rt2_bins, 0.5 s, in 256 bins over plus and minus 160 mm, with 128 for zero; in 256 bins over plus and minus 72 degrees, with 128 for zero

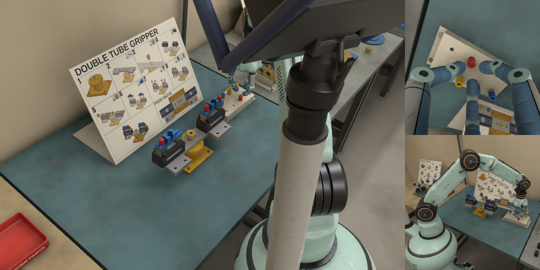R 374 -426 80, -1 1 -100, 2 100 1, 23, tips 0 -20 146, 17 10 147, -17 10 147. Base. Camera -125 570 889, 39 -61 -69, -79 -60 8

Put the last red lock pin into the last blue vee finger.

0 128 125 123 128 128 128 213 128 128 128 128 128 128 128 128 128 128 128 128
